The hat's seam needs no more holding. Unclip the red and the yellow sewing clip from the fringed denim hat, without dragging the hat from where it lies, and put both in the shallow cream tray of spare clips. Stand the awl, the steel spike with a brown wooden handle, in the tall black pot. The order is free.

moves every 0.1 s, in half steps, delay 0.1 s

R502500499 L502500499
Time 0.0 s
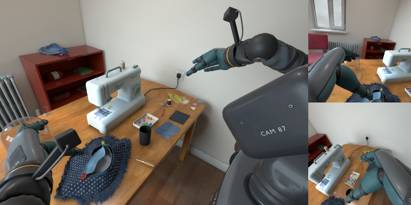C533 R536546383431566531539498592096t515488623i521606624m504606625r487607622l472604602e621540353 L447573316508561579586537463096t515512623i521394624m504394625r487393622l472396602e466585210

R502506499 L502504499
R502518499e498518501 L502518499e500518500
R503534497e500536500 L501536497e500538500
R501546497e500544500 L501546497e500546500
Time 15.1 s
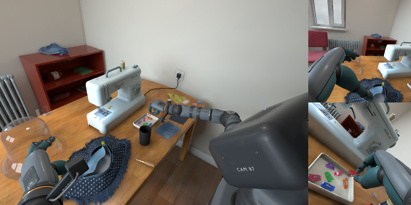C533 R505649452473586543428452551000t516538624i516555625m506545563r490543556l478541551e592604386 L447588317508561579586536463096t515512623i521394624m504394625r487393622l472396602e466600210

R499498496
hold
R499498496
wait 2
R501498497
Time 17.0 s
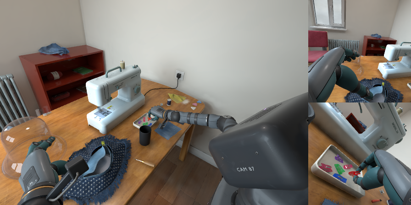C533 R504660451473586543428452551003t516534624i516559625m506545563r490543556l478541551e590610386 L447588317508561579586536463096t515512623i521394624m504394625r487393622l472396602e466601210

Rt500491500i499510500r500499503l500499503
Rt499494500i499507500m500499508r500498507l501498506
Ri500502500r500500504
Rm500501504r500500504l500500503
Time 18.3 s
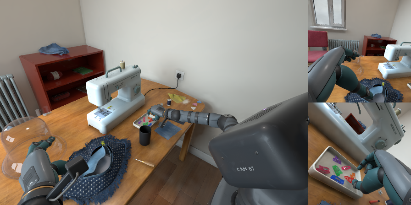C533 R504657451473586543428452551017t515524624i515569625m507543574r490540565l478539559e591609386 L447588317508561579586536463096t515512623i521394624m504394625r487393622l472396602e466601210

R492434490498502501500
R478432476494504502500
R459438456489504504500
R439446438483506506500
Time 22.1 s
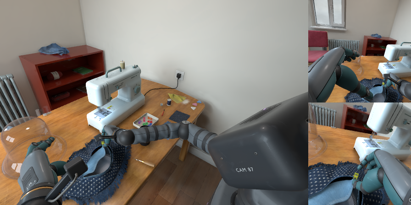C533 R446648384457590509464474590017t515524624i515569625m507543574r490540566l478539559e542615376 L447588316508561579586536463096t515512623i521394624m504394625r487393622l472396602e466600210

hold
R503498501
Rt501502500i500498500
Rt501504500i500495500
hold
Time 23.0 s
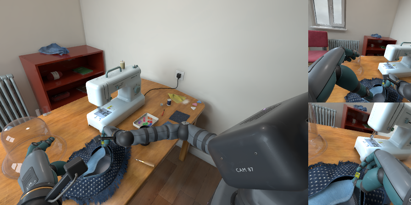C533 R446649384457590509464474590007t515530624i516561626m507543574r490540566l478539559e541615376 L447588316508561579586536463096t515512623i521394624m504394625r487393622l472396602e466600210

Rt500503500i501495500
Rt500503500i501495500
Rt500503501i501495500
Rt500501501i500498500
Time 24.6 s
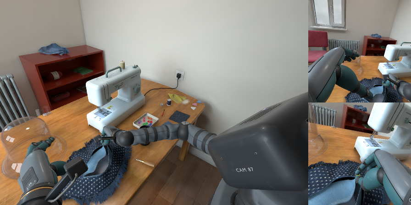C533 R446649384457590509464474590000t511537623i517551624m507543565r490541558l478541552e541615376 L447588316508561579586536463096t515512623i521394624m504394625r487393622l472396602e466600210

R502494499500492500500t511529486m500501498r499501498l500501498
R504492499499488498500
R504490500499484498500t512530486m500501499r500501499
R502490499499482498500
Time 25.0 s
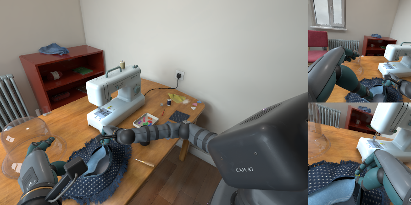C533 R446647383457590505456475586000t511536623i517551624m507545563r490542556l478542551e543614377 L447588316508561579586536463096t515512623i521394624m504394625r487393622l472396602e466600210

R502490499501480497500
R504490499501478497500
R504490499499480496500
R502490499499484498500e505482509
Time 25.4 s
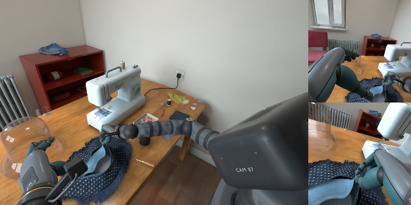C533 R446646383459591498443476578000t513536623i517551624m507545563r490542556l478542551e546612380 L447588316508561579586536463096t515512623i521394624m504394625r487393622l472396602e466600210

R501490497500488500500t511530485r499501500e502486506
R503492497499492498500
R503494497499494498500
hold
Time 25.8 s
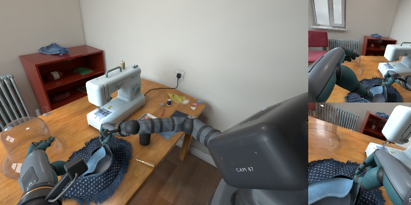C533 R446644382461592496437477574000t515536623i517552624m507545563r490543556l478542551e547610381 L447588316508561579586536463096t515512623i521394624m504394625r487393622l472396602e466600210

hold
R502492499
R501484497t505529486i505475486
R499482496
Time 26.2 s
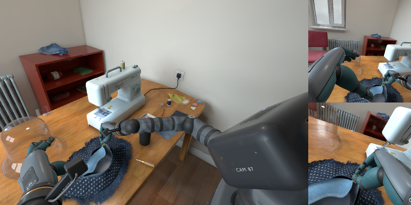C533 R446643382461592495437477574000t520536623i517552625m507545563r490543556l478542551e547610381 L447588316508561579586536463096t515512623i521394624m504394625r487393622l472396602e466600210

R499484498t502527487i505476487
R502490499
Rt500526488
hold
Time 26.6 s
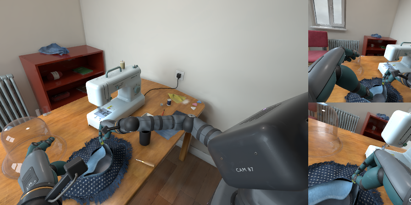C533 R446640382461592495437477574000t521536623i517552625m507545563r490543556l478542551e547609381 L447588316508561579586536463096t515512623i521394624m504394625r487393622l472396602e466600210

hold
R503482497t499521492i504481491
R504460499t498517494i503484493
R511442511498502501500t498514495i502487495
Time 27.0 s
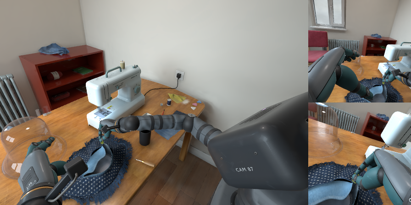C533 R446638382461592495437477574000t520536623i517552625m507545563r490543556l478542551e547608381 L447588316508561579586536463096t515512623i521394624m504394625r487393622l472396602e466600210

R522438530t499513495i502489495
R542452559497504503500t499512496i502489495
R560474584494506507500t499510497i502488496e561488526
R572492597494508507500t499509497i502488496e576496524
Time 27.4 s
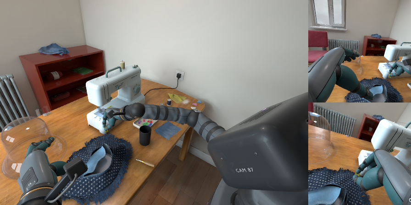C533 R452627391459591494439477576000t518535624i516556626m507545563r490543556l478542551e551603384 L447588316508561579586536463096t515512623i521394624m504394625r487393622l472396602e466600210

R574500598496510506500i502488496e576500518
R575510595498510505500e569504512
R577516593502510506500t500510497i502488496e571506507
R578524590505510507500e565508503
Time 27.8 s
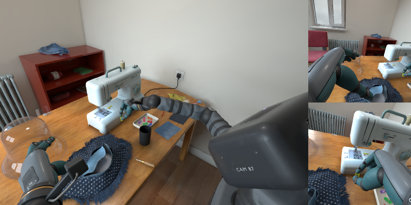C533 R468628412455589495446477581002t517534624i516556626m507545563r490543556l478542551e568603388 L447588316508561579586536463096t515512623i521394624m504394625r487393622l472396602e466600210

R578532586507510506500e562504500
R577538582507510506500t500509497i502489496e552508497
R573544577508510505500e545508495
R557552559508508503500e528510495
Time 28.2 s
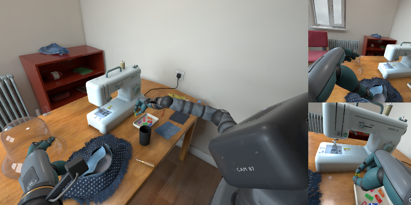C533 R486636434450586504454469583002t517533624i516555626m507545563r490543556l478542551e585604388 L447588316508561579586536463096t515512623i521394624m504394625r487393622l472396602e466601210

R541558540505506502500
R520554518
R508542503
R501522497
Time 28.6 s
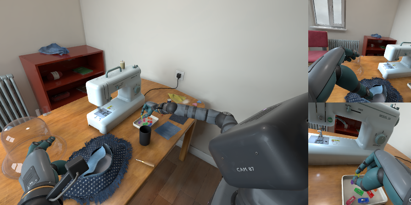C533 R491647440449586507456467584002t516533624i516555626m507545563r490543556l478542551e587607387 L447588317508561579586536463096t515512623i521394624m504394625r487393622l472396602e466601210

hold
hold
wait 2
R499498496
R498498494t499510497
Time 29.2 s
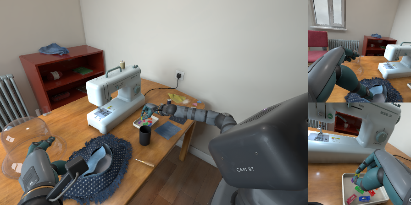C533 R491649440449586507456467584002t516533624i516555626m507545563r490543556l478542551e587608387 L447588316508561579586536463096t515512623i521394624m504394625r487393622l472396602e466601210

hold
hold
hold
R498510501500488500500
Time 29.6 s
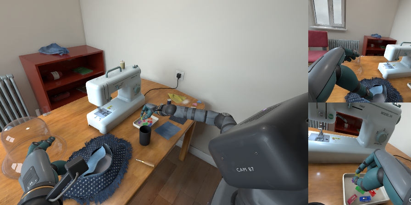C533 R491649439449586507456467584002t515533624i516555626m507545563r490543556l478542551e587608387 L447588316508561579586536463096t515512623i521394624m504394625r487393622l472396602e466601210

R496520501500478500500
R495522504500478500500
R498526505500480500500
R498526505503484501500
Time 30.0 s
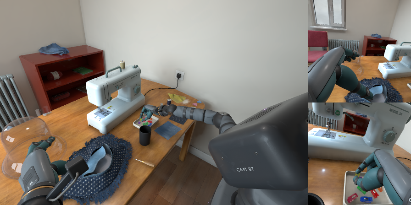C533 R490654440449586498444468576002t515533624i516555626m507545563r490543556l478542551e584607387 L447588317508561579586536463096t515512623i521394624m504394625r487393622l472396602e466601210

R499528503503490501500
R501528497t501506499i501493498
R500516496t500501500i500498500
Rt500499500i500501500
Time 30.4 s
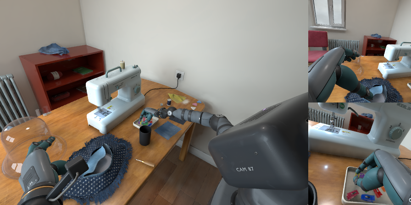C533 R489660441449586497440467573003t515532624i516556626m507545563r490543556l478542551e581611387 L447588317508561579586536463096t515512623i521394624m504394625r487393622l472396602e466601210

Rt500499500i500501500
R501498497t500498499i500502499
Rt500498500i500503500
Rt500493500i499509499m500500502r500499502l500499501
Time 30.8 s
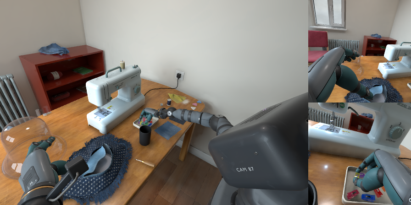C533 R489659441449586497440467573006t515530624i516557626m507545563r490543556l478542551e581611387 L447588316508561579586536463096t515512623i521394624m504394625r487393622l472396602e466601210

Ri499509500m500497504r500500504l501498505
Rt500497500m500499507r500499504l500499504
Rt501501500m500500504l501498504
Rm500500503r501497504l501499504
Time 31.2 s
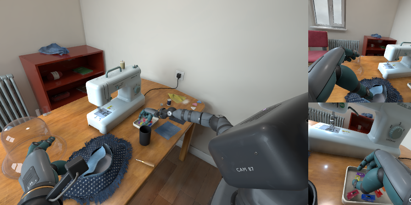C533 R489660441449586497440467573015t515525624i515567626m507543569r490542560l478540555e581611387 L447588316508561579586536463096t515512623i521394624m504394625r487393622l472396602e466601210

Rm500500502l501499504
Rr500499505
Rm500500502r500500502l500500502
Rm500500502r500500502
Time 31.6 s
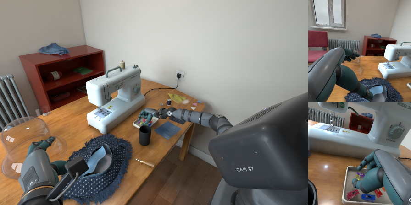C533 R489660441449586497440467573014t515526624i515567626m507543571r490540565l479539559e581611387 L447588317508561579586536463096t515512623i521394624m504394625r487393622l472396602e466601210

R501496497t500498501i500502500m499500502r500500501
R501486497m499500502
R501474497t500498500m500500502
R503462497m500501502
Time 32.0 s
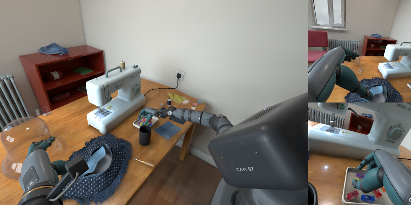C533 R489657441449586497440467573016t515524625i515569626m506543573r490540566l479539560e582610387 L447588317508561579586536463096t515512623i521394624m504394625r487393622l472396602e466601210

R502448495
R502434489504494499500
R506430476510484498500t500497500i500503500
R511440457519472499500
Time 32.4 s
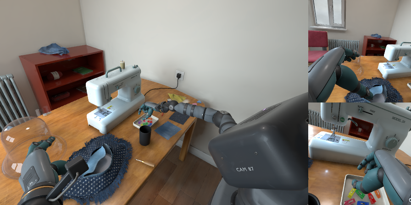C533 R490644438450586497436465569018t515523624i515570626m506544574r490540566l479539560e586605388 L447588317508561579586536463096t515512623i521394624m504394625r487393622l472396602e466601210

R516454440525460497500
R519466433526454496500
R518472431529454497500
R516476431529454497500
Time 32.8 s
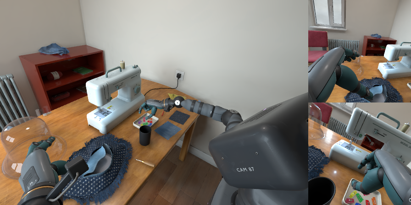C533 R493637427452588499420457542022t515521624i515572626m506544575r490540566l479539560e593603386 L447588316508561579586536463096t515512623i521394624m504394625r487393622l472396602e466601210

R516478431528454495500
R517482433528454495500
R519488433526454496500
R519494433526454496500
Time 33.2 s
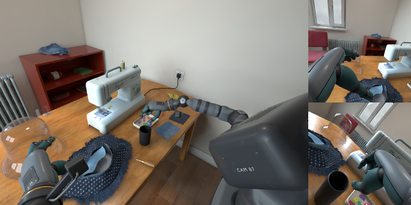C533 R498632411455589503411455498022t515521624i515572626m506544575r490540566l479539560e601601384 L447588316508561579586536463096t515512623i521394624m504394625r487393622l472396602e466601210

R517500433528452495500
R517506433528452495500
R519510433527454498500
R519516433527454498500
